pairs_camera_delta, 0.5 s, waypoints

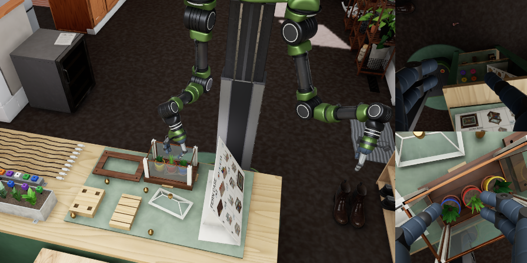R -115 106 1719, -17 79 59, -84 -43 34, 48, tips 0 -33 145, 12 32 147, -12 32 147. L 691 131 1506, -1 72 69, -44 62 -65, 59, tips 0 39 145, 12 -38 147, -12 -38 147. Base. Camera 2301, 1 -72 -69

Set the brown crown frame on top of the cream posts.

R: position x=-157 y=+16 z=+6 rotation rx=-2.5 ry=+27.6 rz=+18.5 grip=+1 thumb thumb_x=+0 thumb_y=+0 thumb_z=+0 index index_x=+0 index_y=+0 index_z=+0 middle middle_x=+0 middle_y=+0 middle_z=+0 | L: position x=+0 y=+0 z=+0 grip=+1 thumb thumb_x=+0 thumb_y=-1 thumb_z=+0 index index_x=+0 index_y=+0 index_z=+0 middle middle_x=+0 middle_y=+0 middle_z=+0 | base forward=+0 left=+0 turn_left=+0.0
